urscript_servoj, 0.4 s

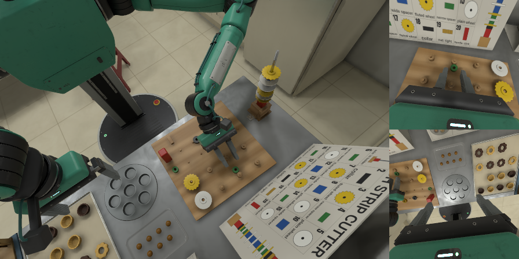R joints 106 27 -88 89 -75 99 -116, 603 -92 1047, 0 0 -100, 0 -100 0, 110. L joints 79 51 -97 111 29 -60 -102, 675 236 810, 74 -3 -67, -4 -100 0, 31. Torso joints 530. Camera 816 95 1457, -42 15 -90, 57 81 -13
servoj([1.8566, 0.4665, -1.5401, 1.5594, -1.3172, 1.7306, -2.0242]) # right
rq_move(0) # right
servoj([1.3718, 0.8958, -1.6965, 1.9456, 0.5037, -1.0403, -1.7718]) # left
rq_move(182) # left
set_torso([0.530])

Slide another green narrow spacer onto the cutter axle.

servoj([1.3506, 0.8586, -1.6991, 1.8581, 0.4955, -0.9899, -1.7838]) # left
